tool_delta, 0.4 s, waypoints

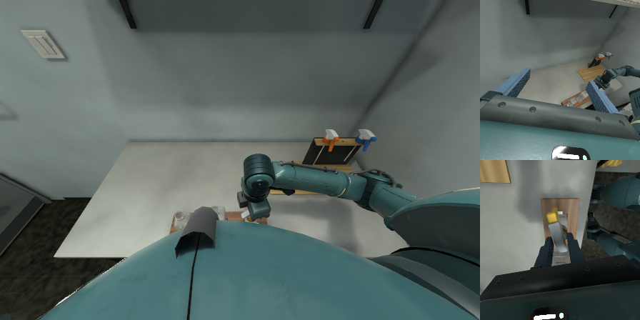R 39 486 203, 0 100 0, 25 0 -97, 27. L -452 37 153, 49 42 76, 83 2 -55, 110. Base. Head -11 50. Camera 657, 0 76 65, 100 0 0

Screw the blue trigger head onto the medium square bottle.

R502500487500500494509 L500500500 B500500500
